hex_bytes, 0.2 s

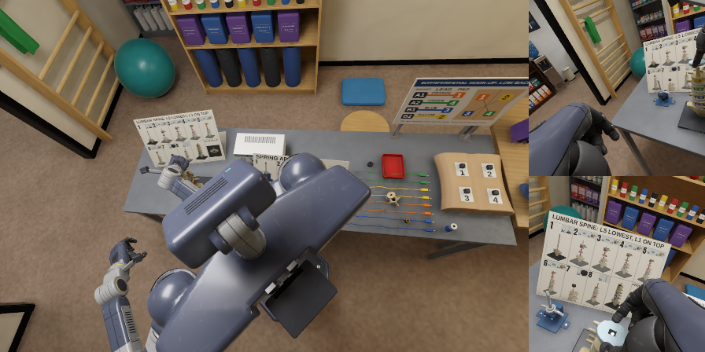R -542 1025 499, -38 93 4, 12 0 99, 16, tips 16 25 124, 15 67 125, 7 44 68, -10 41 60, -21 40 55. L -613 962 151, 7 95 30, 68 17 -72, 30, tips 15 -16 124, 15 -78 125, 7 -43 74, -10 -40 66, -21 -39 59. Base. Camera 1305, -12 91 40, 99 14 0

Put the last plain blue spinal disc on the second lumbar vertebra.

7D9808859800800800FDC800800800800800800800800800800800800800800800800800800800800800AF2800800800800800800800800800800800800800800800800800800
